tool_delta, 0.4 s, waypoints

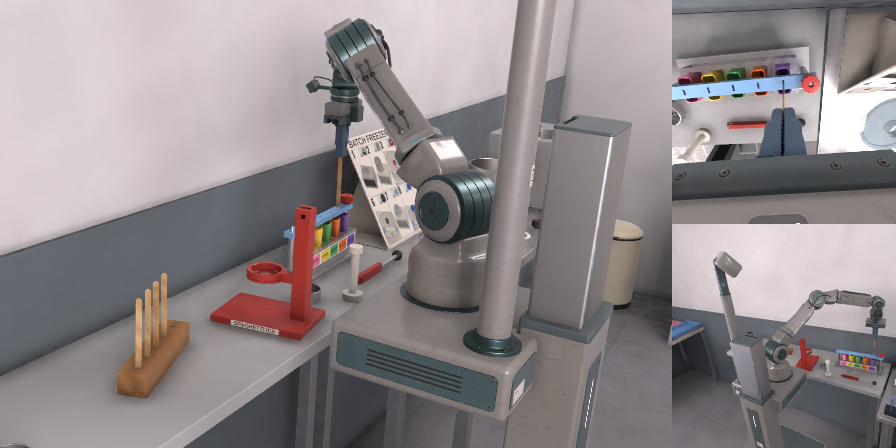R 43 449 2027, 1 100 0, 44 -1 90, 1. Base. Camera 701, 2 30 95, 100 -7 0

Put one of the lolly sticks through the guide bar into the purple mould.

R500500541500500500499 B500500500
